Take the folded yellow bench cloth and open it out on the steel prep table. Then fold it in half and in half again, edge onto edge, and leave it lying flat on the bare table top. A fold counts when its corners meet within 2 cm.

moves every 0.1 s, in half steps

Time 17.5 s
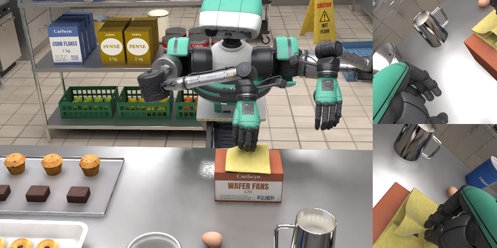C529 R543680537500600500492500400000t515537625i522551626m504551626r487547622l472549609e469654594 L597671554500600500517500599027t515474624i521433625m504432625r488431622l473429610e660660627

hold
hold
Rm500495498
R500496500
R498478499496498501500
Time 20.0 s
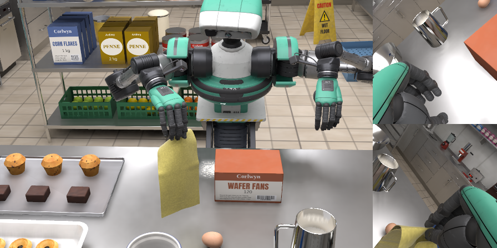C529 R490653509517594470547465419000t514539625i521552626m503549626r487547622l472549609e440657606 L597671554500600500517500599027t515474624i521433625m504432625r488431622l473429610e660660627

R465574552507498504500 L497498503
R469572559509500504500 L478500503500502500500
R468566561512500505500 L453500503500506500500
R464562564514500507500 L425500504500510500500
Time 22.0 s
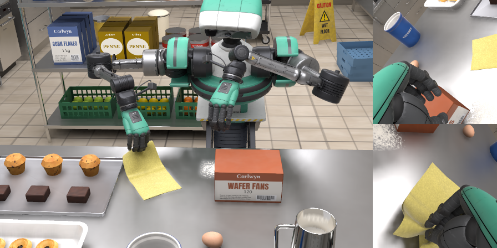C529 R456700574493599512550514415000t514539625i521552626m503549626r487547622l472549609e410661662 L521672559500600500549500587027t515474624i521433625m504432625r488431622l473429610e613656587

L502500500500500500500
hold
hold
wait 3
L482504494500506500500t500502500i500497500m500497500r500498500l500498500
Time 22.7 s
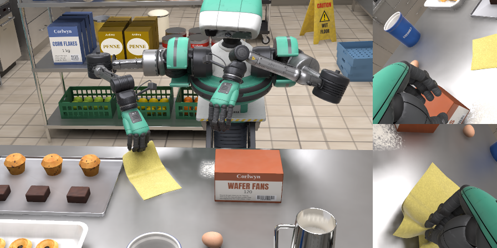C529 R456700574493599512550514415000t514539625i521552626m503549626r487547622l472549609e410661662 L521672559500600500549500587027t515474624i521433625m504432625r488431622l473429610e613656587

L463510484500514500500
L443518477500522500500m500498500r500498500
L429520472500528500500
L423520472500532500500
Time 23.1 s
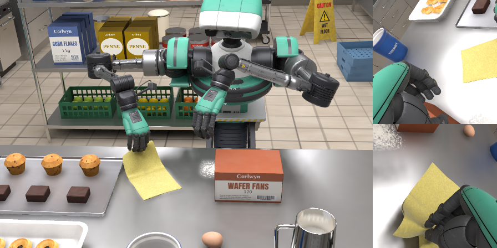C529 R456700574493599512550514415000t514539625i521552626m503549626r487547622l472549609e410661662 L508676553501600501564499577031t515476624i521430625m504430625r488429622l473427610e604658585

L424522469499532502500
L425526471499532502500e444508497
L429532472499530502500
L436542475499526502500
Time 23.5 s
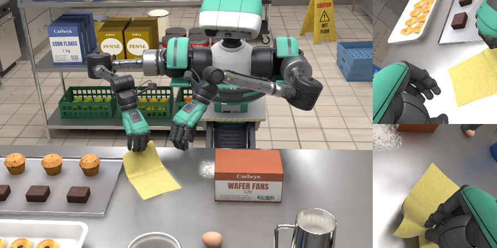C529 R456700574493599512550514415000t514539625i521552626m503549626r487547622l472549609e410661662 L495681548500600501578499562031t515476624i521430625m504430625r488429622l473427610e591660584

L445556478498518500500
L459568483
L472576488499502502500
L480582493
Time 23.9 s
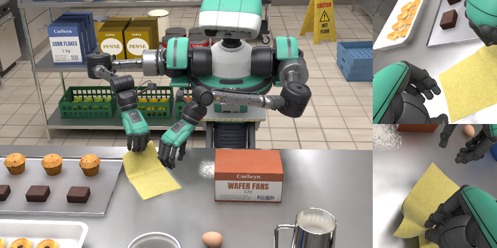C529 R456700574493599512550514415000t514539625i521552626m503549626r487547622l472549609e410661662 L485697544500600500583500555031t515476624i521430625m504430625r488429622l473427610e583666585

L482580494
L486564495e491524504
L491546496e495514503
L496524499
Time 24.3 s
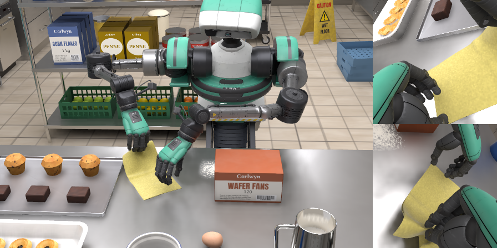C529 R455700574493599512550514415000t514539625i521552626m503549626r487547622l472549609e410661662 L482710543500600500583500555031t515476624i521430625m504430625r488429622l473427610e581672586

hold
hold
hold
hold
L496500499501500498500
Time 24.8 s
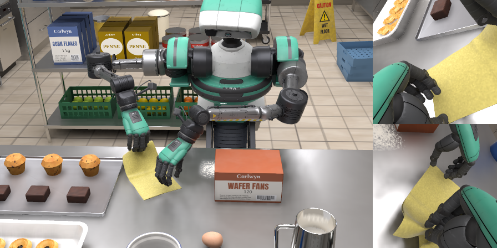C529 R456700574493599512550514415000t514539625i521552626m503549626r487547622l472549609e410661662 L482710543500600500583500556031t515476624i521430625m504430625r488429622l473427610e581673586

L491504496e484488500
L491506496501500498500e487486499
L498508499e496490499
L500510500e500496500
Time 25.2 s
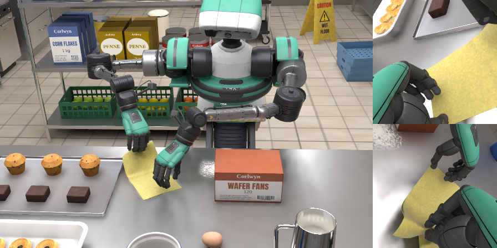C529 R456700573493599512550514415000t514539625i521552626m503549626r487547622l472549609e410661662 L481712542502600501583498555031t515476624i521430625m504430625r488429622l473427610e579671586

L500508500
L500510500
L500508500
L500508500
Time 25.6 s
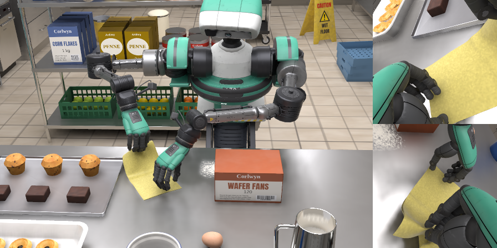C529 R456700574493599512550514415000t514539625i521552626m503549626r487547622l472549609e410661662 L480714542502600501583498555031t515476624i521430625m504430625r488429622l473427610e579671586

L500506502
L500506502
L500506500
L500506500
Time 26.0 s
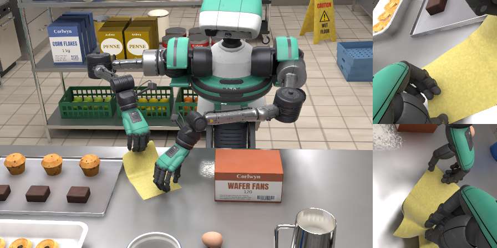C529 R456700574493599512550514415000t514539625i521552626m503549626r487547622l472549609e410661662 L481716542502600501583498555031t515476624i521430625m504430625r488429622l473427610e579672586

L500506500
L500506500
L500498500
hold
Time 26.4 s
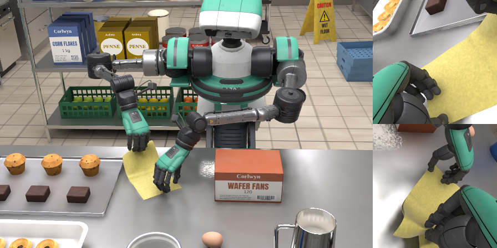C529 R456700574493599512550514415000t514539625i521552626m503549626r487547622l472549609e410661662 L480716542501600501583498555031t515476624i521430625m504430625r488429622l473427610e579672586

L500500500
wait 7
Lm500499501
hold
hold
L500502500t500496500i500504500m500505500r500505500l500504500
L498502499e498490499
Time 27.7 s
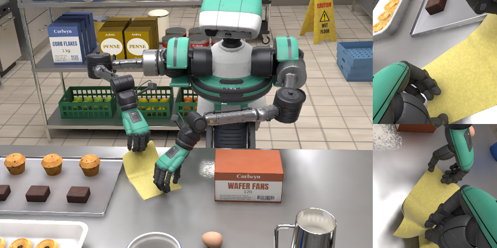C529 R456700574493599512550514415000t514539625i521552626m503549626r487547622l472549609e410661662 L480716542501600501583498555028t515475624i521432625m504432625r488431622l472429610e579672586

Li500504500m500505500r500505500l500505500e498486499
L497502497t500497500i500504500m500505500r500505500l500505500
L497500497i500504500m500505500r500505500l500506500
L498500499t500497500i500504500m500505500r500505500l500506500
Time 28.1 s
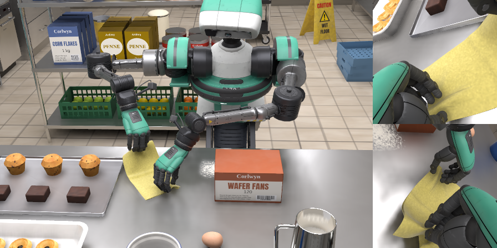C529 R456700574493599512550514415000t514539625i521552626m503549626r487547622l472549609e410661662 L480716542501600501583498555020t515472624i521436625m504438625r488437622l472435610e578670586

L498500499i500504500m500504500r500505500l500506500
L497498497t500497500i500504500m500504500r500505500l500506500
L497498497t500497500i500504500m500504500r500505500l500506500
L497498497t500496500i500504500m500504500r500505500l500506500
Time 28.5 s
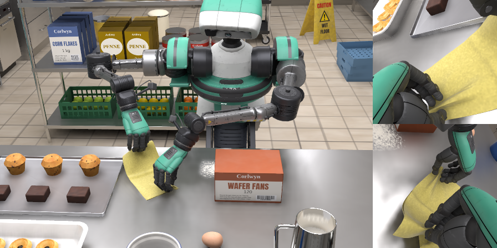C529 R456700574493599512550514415000t514539625i521552626m503549626r487547622l472549609e410661662 L479716541502600501583498556011t515468624i521442625m504444625r488444622l472443610e577670586

L496498499i500504500m500505500r500505500l500506500
L496496499t500496500i500505500m500505500r500505500l500506500
Lt500496500i500505500m500505500r500506500l501506499
Lt500496500i500505500m500505500r500506500
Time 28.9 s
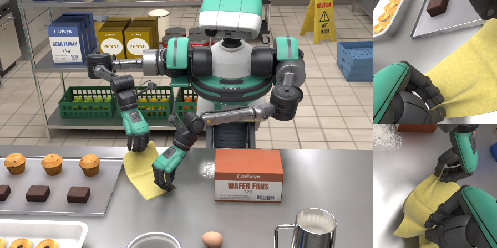C529 R456700574493599512550514415000t514539625i521552626m503549626r487547622l472549609e410661662 L478716541502600501583498555002t515465624i521447626m504449625r487450622l472450609e576670587

L500488500t500496500i500505500m500505500e501484498
L500476500t500495500i500506499e501472498
L500464500t500494500e501466498
L500460502t500496499i500503499e500470498
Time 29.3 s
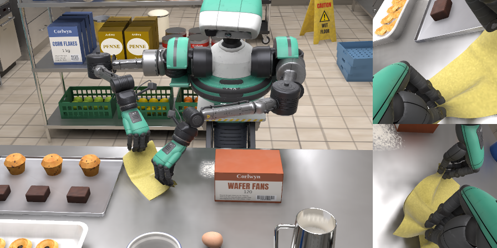C529 R456700574493599512550514415000t514539625i521552626m503549626r487547622l472549609e410661662 L478710541501600501583498555000t515465626i521449626m504451627r488453622l473451609e576665586

L502472501t500490497i499506498m500505498
Lt501486495i499508497m500506497
L500500500t501483495i499508497
hold
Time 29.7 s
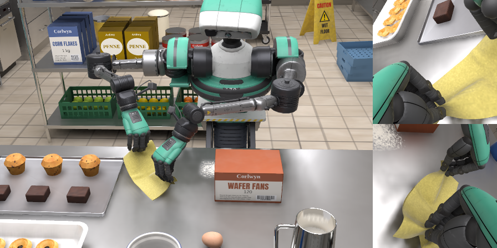C529 R456700574493599512550514415000t514539625i521552626m503549626r487547622l472549609e410661662 L478708541501600501583498555000t515465625i521450626m503451626r488453622l473451609e576663586

hold
hold
L500514500
L500530500
L500534500
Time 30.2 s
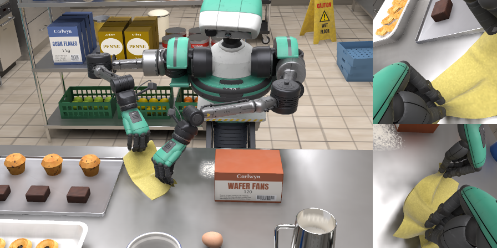C529 R456700574493599512550514415000t514539625i521552626m503549626r487547622l472549609e410661662 L478711541501600501583498555000t515464625i521450626m503451626r488453622l473451609e576665586

L502528500
L502518501
hold
hold
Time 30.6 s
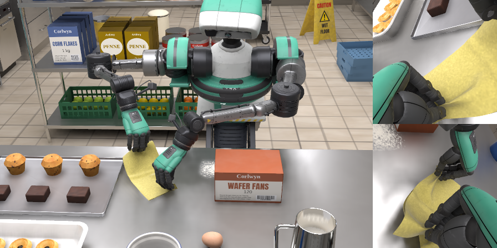C529 R456700574493599512550514415000t514539625i521552626m503549626r487547622l472549609e410661662 L478715541502600501583498555000t515464625i521450626m503451626r488453622l473451609e576667586

hold
Lt501486495i499507497m501504497r500498500l499498501
Lt500494497i500498500m501496499r500492500l497492501
Lt500504499i500491500m501487499r500485500l499484501
Lt500508500i500486500m501486500r500484500l501483500
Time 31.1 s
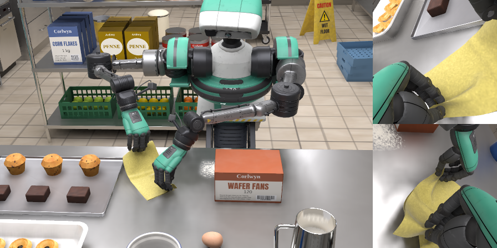C529 R456700574493599512550514415000t514539625i521552626m503549626r487547622l472549609e410661662 L478715541502600501583498555005t515464624i521445626m504444625r488443622l471441610e576667586

Lt500510500i500485499m501486499l502489500
Lt500506500i500491500m500493500r500494500l501494499
Lt500502500i500497500m500498500r500497500
Li500501500
hold
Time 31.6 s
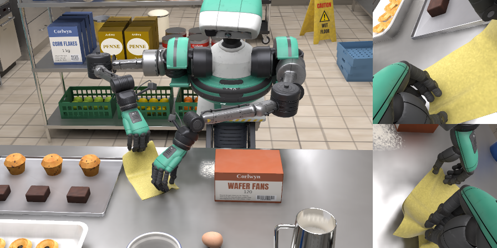C529 R456700574493599512550514415000t514539625i521552626m503549626r487547622l472549609e410661662 L478715541501600501583498555022t515472625i521435625m504435626r488434622l472432609e576667586

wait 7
L500498500t500502500i500498500m500498500r500498500l500498500
L500496500
hold
hold
hold
L500500500t500493500i500504500m500506500r500506500l500505500
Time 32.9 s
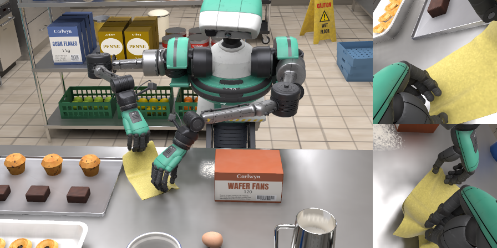C529 R456700574493599512550514415000t514539625i521552626m503549626r487547622l472549609e410661662 L478714541501600501583498555026t515474625i521433625m504433626r487432622l472430609e576666586

L500502500
Li500504500m500506500l500505500
Lt500499499m500501499r500503500l500504500
Lt500495498i500502499m500502499
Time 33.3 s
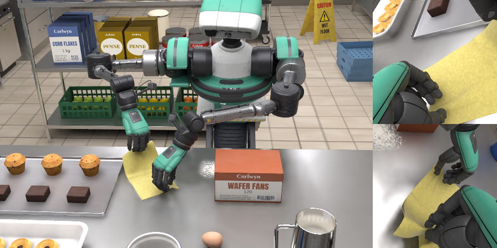C529 R456700574493599512550514415000t514539625i521552626m503549626r487547622l472549609e410661662 L478715541502600501583498555014t515468624i521437625m504439625r487438622l472436609e576667586

Lt500499500i500502500m500501500
Lt500498500i500501500
Lt500496499i500502500m500501500r500504500l500504500
Lt501490497i499505499m500503499r500505500l500505500
Lt500502501i500501501m500499500r500499500l501499500
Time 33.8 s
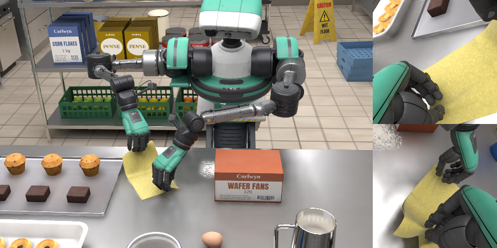C529 R456700574493599512550514415000t514539625i521552626m503549626r487547622l472549609e410661662 L478715541502600501583498555006t515462623i521440625m504441625r487442622l472440609e576667586

Lm500499500
Li500498501
Lt500505500i500497499m500497500r500497500l500496500
Lt500509500i500492499m500492500r500492500l500492500
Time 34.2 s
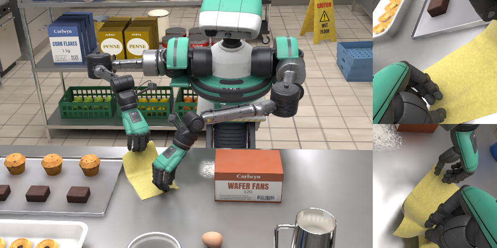C529 R456700574493599512550514415000t514539625i521552626m503549626r487547622l472549609e410661662 L478715541501600501583498555012t515467625i521440626m504439625r487439622l473437609e576667586

Li500492500m500492500l500492500
Lr500494500
Lt500503500
Li500499500
hold
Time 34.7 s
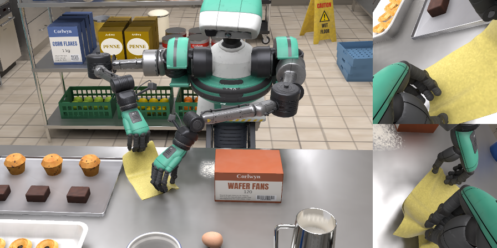C529 R456700574493599512550514415000t514539625i521552626m503549626r487547622l472549609e410661662 L478715541502600501583498555028t515475624i521432626m504431625r487431622l473429609e576667586

L500500500501500498500
L500500500501500496500
L498502500503500495500
hold
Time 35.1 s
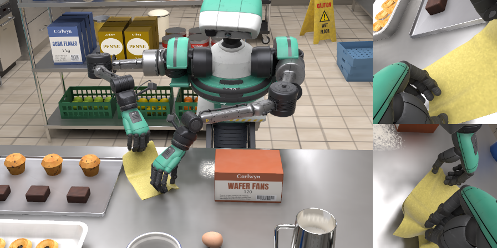C529 R456700574493599512550514415000t514539625i521552626m503549626r487547622l472549609e410661662 L478715541504600503583495555029t515475624i521431625m504431625r487431622l473429609e574666587

L500502500501500498500
hold
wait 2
Lt500495500i500505500m500504500r500505500l500505500
hold
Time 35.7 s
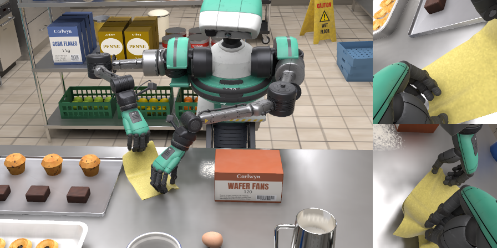C529 R456700574493599512550514415000t514539625i521552626m503549626r487547622l472549609e410661662 L478716541505600503583494555028t515475624i521432625m504432625r487432622l473430609e573666587

Lt500495500i500505500m500505500
Lt500496499m500501500r500505500l500505500
Lt500499500m500501500r500501500l500501500
Lt500497499i500502499r500505500l500505500
